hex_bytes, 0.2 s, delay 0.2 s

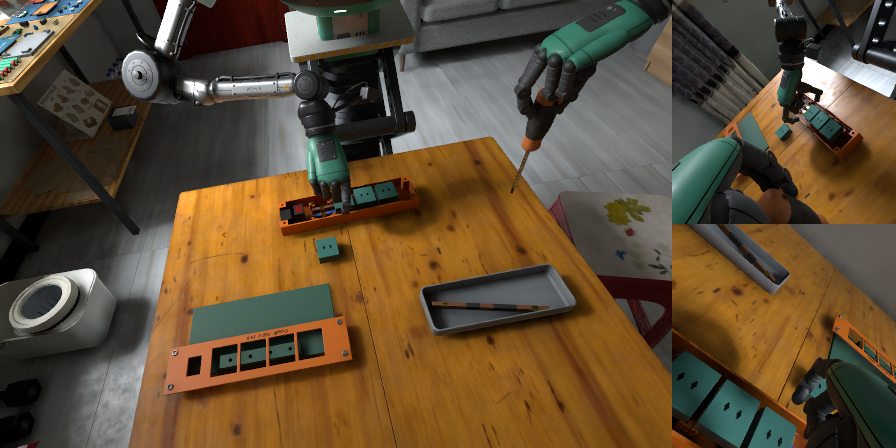R -42 514 496, 0 100 2, 18 2 -98, 43, tips 16 7 110, 15 85 108, 6 45 63, -10 42 56, -22 42 51. L 276 309 458, -3 100 -4, 100 3 1, 24, tips 14 -27 124, 23 -65 125, 6 -67 126, -10 -43 56, -21 -38 54. Base. Camera 1237, -8 77 64, 99 10 0

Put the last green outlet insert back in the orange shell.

7119E87F37CA7EE81BA6B8008008008008008008007FF82F8008008007FF80981F800800800800800800E6E800800800800800800800800800800800800800800800800800800
